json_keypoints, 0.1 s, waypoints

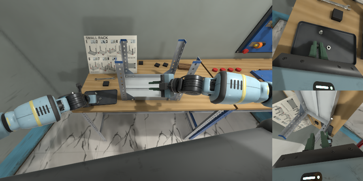R 509 -164 172, 60 61 -52, -69 6 -72, 21. L 597 206 27, 65 -8 -75, -10 -99 2, 8. Base. Head -10 49. Camera 140 -13 576, 65 -11 -75, -17 -99 0
{"right": {"points": [437.6, -237.3, 233.9, 523.5, -165.3, 186.5, 495.2, -162.7, 157.0]}, "left": {"points": [518.1, 215.2, 117.3, 595.1, 191.7, 27.3, 598.0, 220.1, 26.8]}, "base": [0.0, 0.0, 0.000], "head": [-0.172, 0.850]}

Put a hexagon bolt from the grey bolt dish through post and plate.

{"right": {"points": [437.2, -236.9, 234.7, 523.1, -165.2, 186.8, 494.7, -162.4, 157.4]}, "left": {"points": [518.9, 215.6, 118.1, 596.3, 196.2, 27.9, 598.3, 216.1, 27.6]}, "base": [0.6, 0.1, 0.000], "head": [-0.175, 0.850]}
